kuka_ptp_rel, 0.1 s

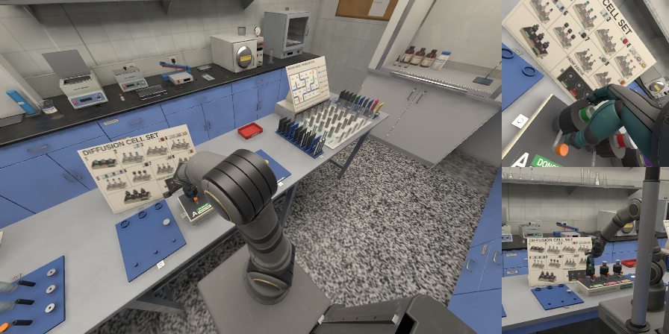R joints -36 10 -26 124 -30 15 47, 484 58 125, -1 1 -100, 99 -16 -1, 60, tips 13 3 104, 18 75 105, 3 75 106. Torso joints 575. Base. Camera 2 110 697, 54 -42 -73, -61 -79 0

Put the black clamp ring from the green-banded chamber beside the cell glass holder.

PTP_REL {A1 -2.96, A2 3.01, A3 -1.33, A4 -3.16, A5 1.53, A6 7.29, A7 10.12}
GRIP(60.2)
